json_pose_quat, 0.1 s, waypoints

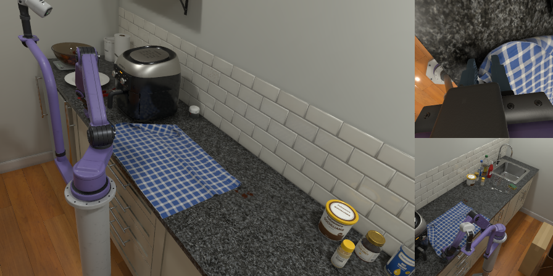R 233 441 24, 42 -7 -90, 89 -16 43, 25. Camera -245 -765 809, 60 60 -53, 77 -62 16
{"arm": {"position": [0.233, 0.441, 0.024], "rotation": [0.167, 0.748, 0.627, 0.141], "gripper": 0.025}}

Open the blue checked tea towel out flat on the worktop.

{"arm": {"position": [0.233, 0.441, 0.025], "rotation": [0.166, 0.747, 0.628, 0.141], "gripper": 0.024}}
